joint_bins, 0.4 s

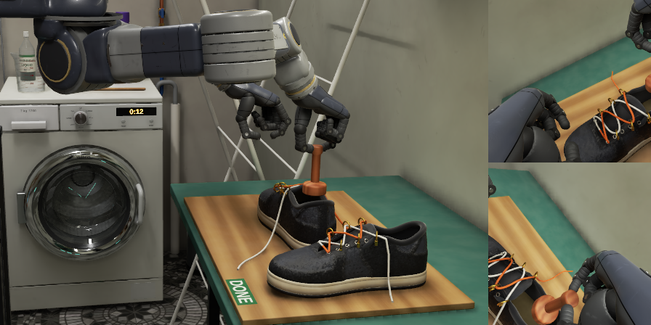R joints 46 98 -92 108 69 -59 49, 500 -109 194, 0 0 -100, 93 36 0, 8, tips 17 30 107, 18 62 108, 7 45 62, -10 43 56, -22 41 51. L joints 45 80 -89 124 43 -76 86, 448 70 178, 8 -25 -96, -100 -1 -8, 9, tips 18 -30 106, 18 -64 108, 6 -43 74, -10 -41 66, -22 -39 60. Torso joints 583. Base. Camera 68 -1384 526, 22 94 -25, 98 -22 3

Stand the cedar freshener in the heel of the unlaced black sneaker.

125 107 103 128 93 141 142 0 128 128 128 128 128 128 128 128 128 128 128 128 128 128 128 128 127 127 128 127 129 128 23 128 128 128 128 128 128 128 128 128 128 128 128 128 128 128 130 128 128 128
